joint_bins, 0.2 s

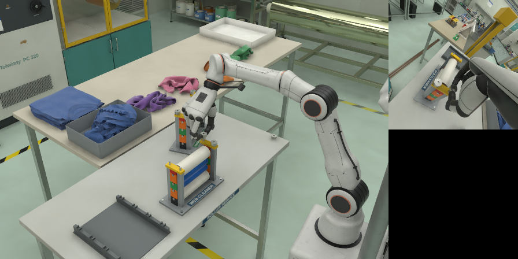R joints 8 21 72 3 107 -126, 627 54 202, 0 1 -100, 14 99 1, 9, tips 24 43 155, 25 84 157, 9 64 89, -14 61 80, -31 59 72. Torso joints 388. Base. Camera -46 1205 1103, 44 -71 -54, -85 -53 0

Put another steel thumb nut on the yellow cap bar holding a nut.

128 128 128 128 128 128 0 128 128 128 128 128 128 128 128 128 128 128 128 128 128 128 128 128 128 128
